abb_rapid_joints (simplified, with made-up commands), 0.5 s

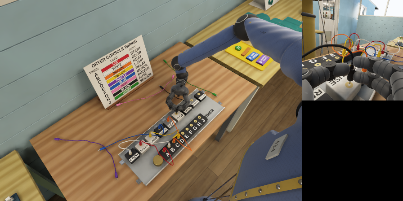R joints 55 59 -101 73 -68 79 64, 514 -387 77, -30 95 -8, 95 31 7, 4, tips 0 -16 159, 15 9 160, -15 12 160. Torso joints 894. Base. Camera 307 243 1031, 31 -52 -80, -87 -49 -2
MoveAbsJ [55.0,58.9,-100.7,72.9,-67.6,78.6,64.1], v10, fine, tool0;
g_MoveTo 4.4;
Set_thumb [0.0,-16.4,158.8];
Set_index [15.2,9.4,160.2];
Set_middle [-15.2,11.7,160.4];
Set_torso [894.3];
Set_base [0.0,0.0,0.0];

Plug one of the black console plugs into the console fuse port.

MoveAbsJ [54.8,58.1,-101.3,71.9,-67.3,78.9,63.7], v20, fine, tool0;
g_MoveTo 0.0;
Set_thumb [0.0,-13.0,157.2];
Set_index [15.2,7.2,159.0];
Set_middle [-15.2,8.0,158.7];
Set_base [-0.1,0.0,0.0];
